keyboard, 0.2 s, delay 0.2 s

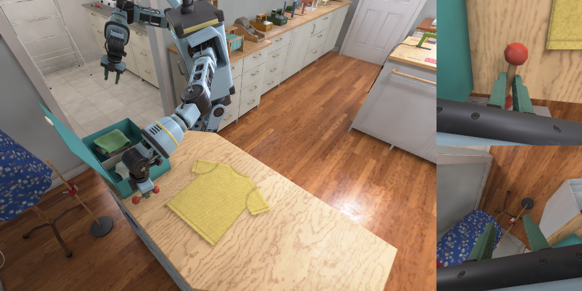R -588 581 1110, -42 91 1, 91 42 -2, 45. L -288 754 488, -7 100 4, 59 7 -80, 12. Base. Camera 818, 0 70 71, 100 0 0

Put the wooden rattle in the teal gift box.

L> d3 r34 w2 x3
